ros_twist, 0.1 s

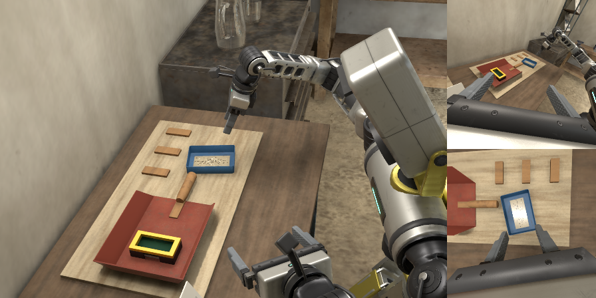R 433 -397 155, 36 -1 -93, -2 -100 0, 56. L 349 187 315, 38 -87 -31, -92 -39 -3, 110. Base. Camera 367 736 960, 6 -78 -62, -100 -3 -6

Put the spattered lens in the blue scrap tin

finished: true
